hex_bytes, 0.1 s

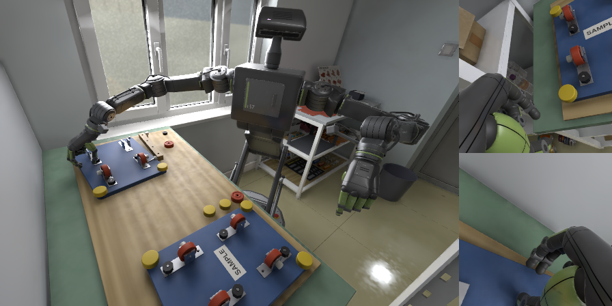R -541 516 696, 0 100 0, -84 0 -55, 32, tips 17 22 125, 24 69 125, 6 69 125, -10 40 66, -22 39 59. L 330 389 401, 0 100 0, 52 0 85, 14, tips 15 -26 124, 15 -67 125, 6 -43 74, -9 -40 66, -21 -39 59. Base. Camera 565, 4 52 85, 100 -8 0

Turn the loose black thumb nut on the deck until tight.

79A7DE804800800800B3D8008008008008008008008008008008008008008008007FF7FC802800800800DA0800800800800800800800800800800800800800800800800800800
